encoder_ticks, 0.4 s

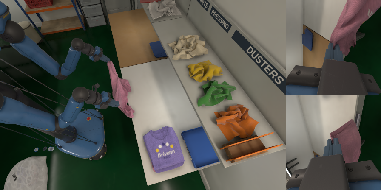R joints -6 7 134 -4 -101 84, 530 -187 268, 64 -1 -77, -76 -16 -63, 4. L joints -4 5 137 -2 -102 -83, 519 193 269, 64 -1 -77, -76 -8 -64, 4. Torso joints 707. Base. Camera 615 -597 1002, 10 50 -86, 97 -24 -3
1985,2126,3576,2002,893,3005,4,2000,2109,3602,2021,888,1105,4,707,0,0,2048

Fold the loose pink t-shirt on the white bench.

1984,2128,3577,2001,891,3005,5,2000,2111,3602,2020,887,1106,0,747,0,0,2048
